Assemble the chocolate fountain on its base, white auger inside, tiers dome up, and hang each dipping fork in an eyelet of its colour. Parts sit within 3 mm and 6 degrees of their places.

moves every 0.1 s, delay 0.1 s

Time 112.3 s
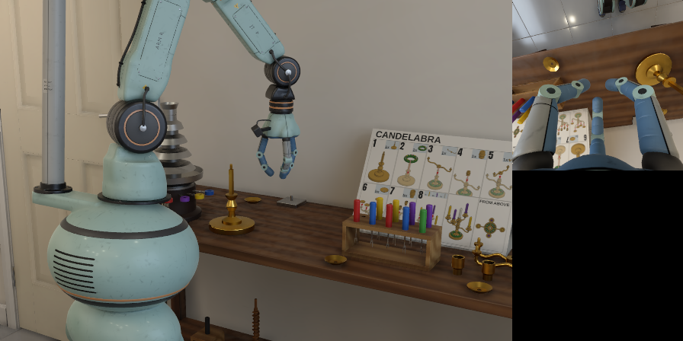C514 R519605678499600501469499595028t500478646i519511646m481511647e459480659

R555513488500502499500
R555512489500502499500
R555512490
R555512491499502498500
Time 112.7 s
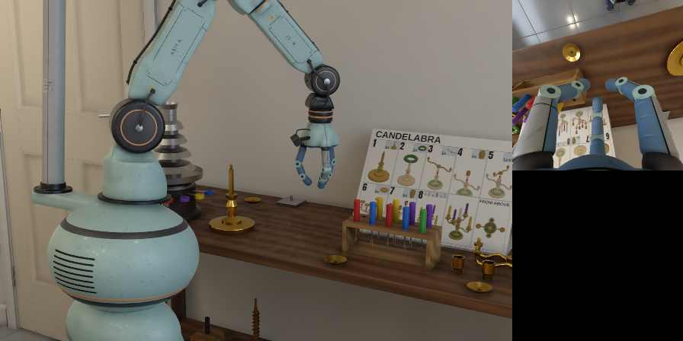C514 R542610673499600501471499596028t500478646i519511646m481511647e477488661

R548511493
R539510495500501499500
R525507497
R513504499
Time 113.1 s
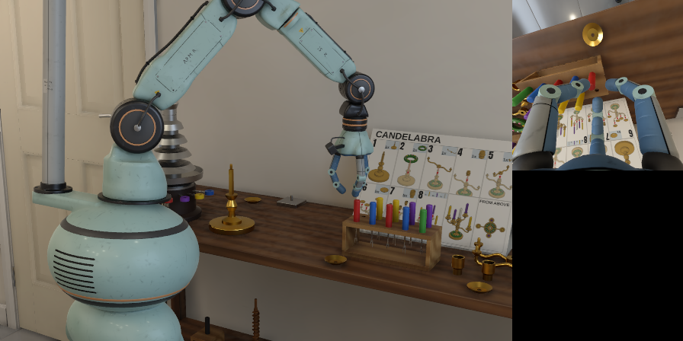C514 R561614670499600500473500596028t500478646i519511646m481511647e492498661

hold
R501500500
hold
hold
hold
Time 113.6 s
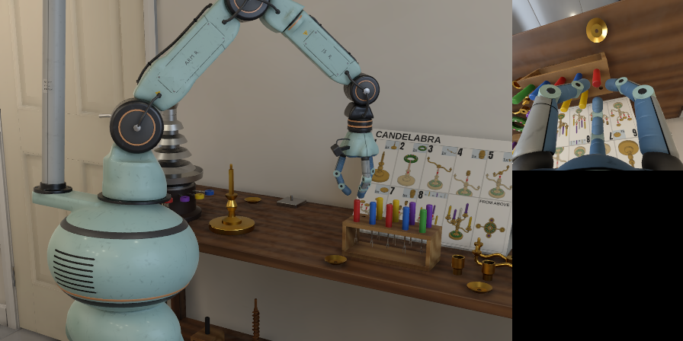C514 R563614670500600500473500596028t500478646i519511646m481511647e494500661

R500502500
R500505500t500506500i495497500m505497500
R500511499t500503500i498499500m502499500
R500514499t500506498i492495497m508495497
R501512500t500505500i496497500m505497500
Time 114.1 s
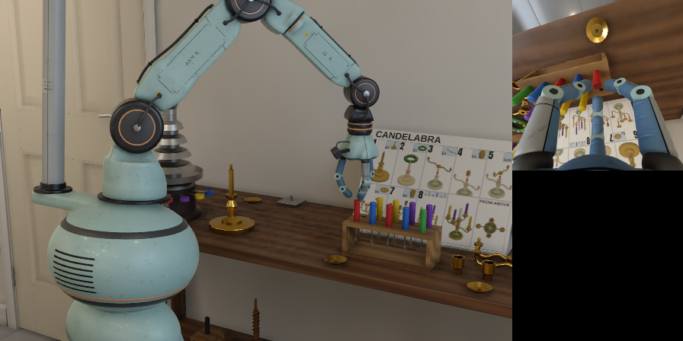C514 R563617670500600500473500596021t500482646i516510647m483510647e496501661

R501507500t500504501
Rt500500501i502501501m502499501
Rt500502498i495497497m505497497
Rt500508495i488493493m511494493
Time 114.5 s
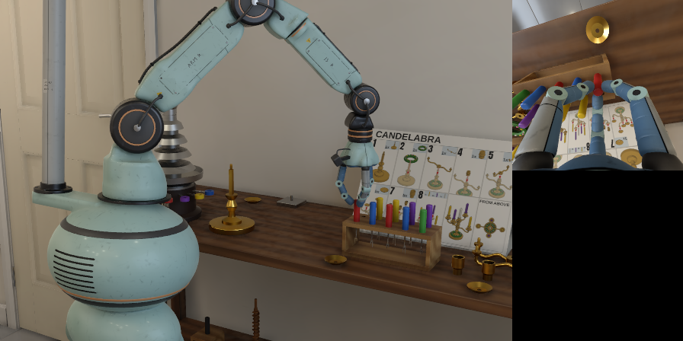C514 R564620670500600500473500596014t500485647i514508647m487507647e497503661

Rt500509495i487493493m512493492
Rm510494494
R500497500m510494494
R500492500m511494494
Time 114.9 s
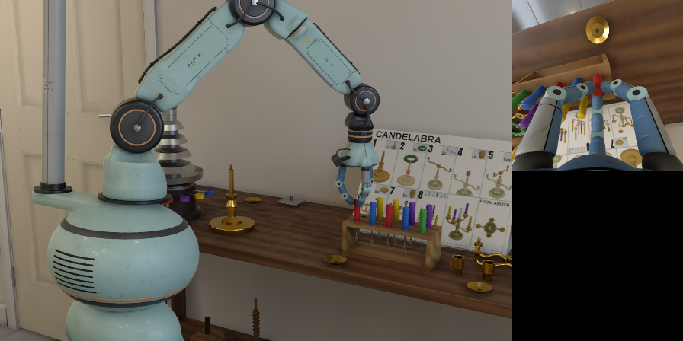C514 R564620670500600500473500596010t500486645i512507645m489506645e497503661

R500480500t500509496
R499468501i488493493m512494493
R497459506500501500500i487493493
R493455513t500509495i487493492
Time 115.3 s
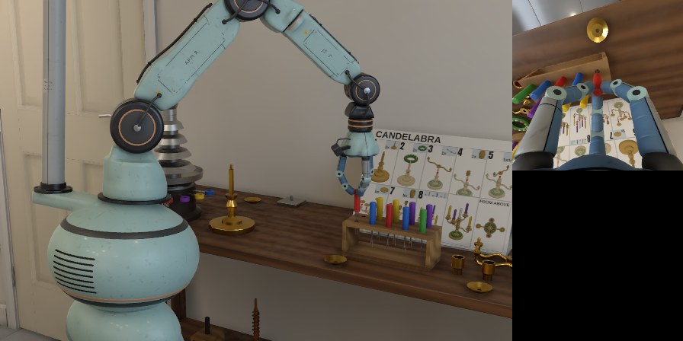C514 R563612670500600500473500596010t500487645i512507645m489506645e493499660

R487458525500501500500t500510495i486492492m513493492
R481467535500502500500t500512494i484491490m515492491
R477473540500502501500m515492490
R474477541500502501500
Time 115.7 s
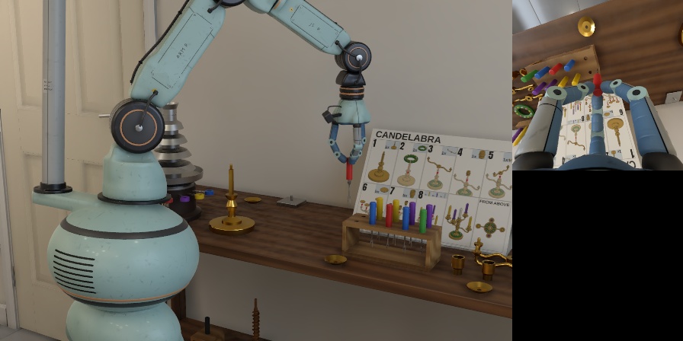C514 R558594680501600500476500597010t500487645i512507645m489506645e483491662

R473479542500502500500
R472481541500502500500
R470482542501503501500
R469484542501503501500
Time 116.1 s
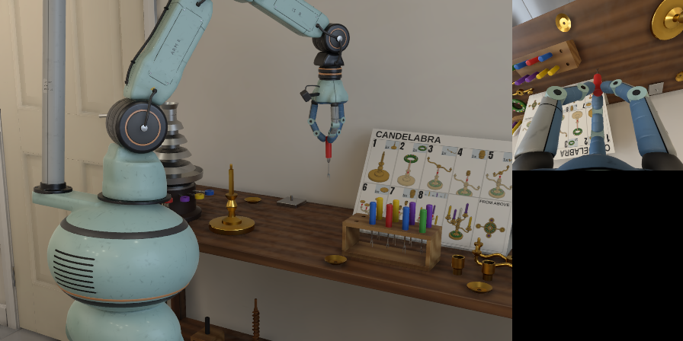C514 R548586696501600500478501598010t500487645i512507645m490506645e473487667

R469485541500503501500
R467485540500503501500
R466486539
R465487539501502500500
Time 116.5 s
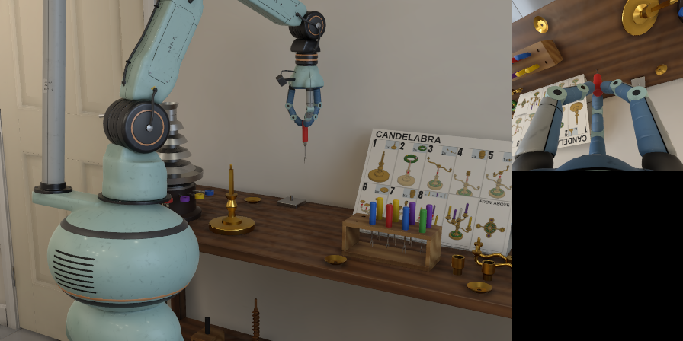C514 R532578717500600500483500599010t500487645i512507645m490506645e465485670

R465488538501503500500
R463488537500503501500
R462490536500503501500
R461491535501503500500
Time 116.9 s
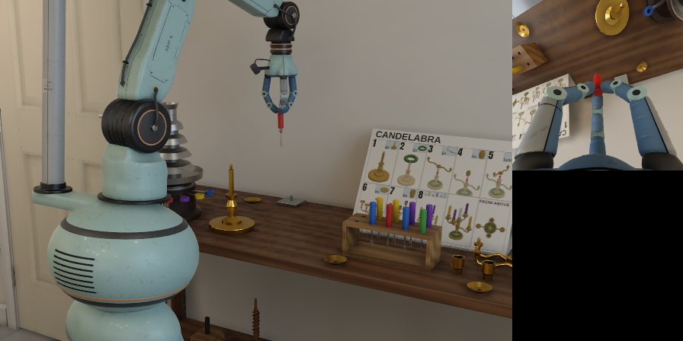C514 R516572734500600500487500599010t500487645i512507645m490506645e459484673

R460492534501503500500
R458492533500503501500
R457494531500503501500
R456495530500503501500
